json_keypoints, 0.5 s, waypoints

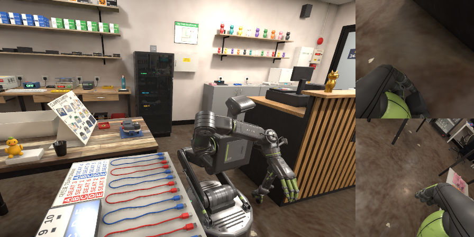R 423 -44 745, 0 0 -100, 100 0 0, 96, tips 15 -12 123, 21 106 124, 4 106 125, -13 107 122, -28 104 102. L -25 519 59, 17 23 -96, 98 -15 14, 22, tips 15 -21 124, 15 -72 125, 6 -45 63, -10 -42 56, -22 -42 51. Base. Camera 772 -706 1244, -86 39 -32, 40 92 4
{"right": {"points": [422.4, -43.9, 865.5, 364.5, -44.2, 745.4, 480.5, -44.2, 745.5], "thumb": [15.0, -12.1, 123.1], "index": [21.1, 105.6, 124.2], "middle": [3.9, 106.3, 125.3], "ring": [-12.5, 106.7, 121.6], "little": [-28.2, 104.4, 102.2]}, "left": {"points": [-45.8, 491.2, 173.8, -4.4, 515.6, 61.8, -45.8, 521.9, 55.9], "thumb": [15.4, -21.0, 124.1], "index": [15.4, -71.6, 125.3], "middle": [6.3, -44.9, 62.6], "ring": [-10.4, -42.4, 56.0], "little": [-22.1, -41.7, 50.7]}, "base": [0.0, 0.0, 0.000]}

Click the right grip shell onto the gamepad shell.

{"right": {"points": [422.3, -43.9, 875.2, 364.3, -44.2, 755.2, 480.3, -44.2, 755.2]}, "left": {"points": [-45.7, 491.6, 373.4, -11.6, 517.0, 260.4, -38.5, 521.2, 256.5], "thumb": [16.8, -36.1, 121.1], "index": [16.6, -57.2, 122.2], "middle": [6.3, -44.9, 62.5], "ring": [-10.2, -42.3, 56.2], "little": [-21.8, -41.7, 50.5]}, "base": [-0.1, 0.0, 0.000]}
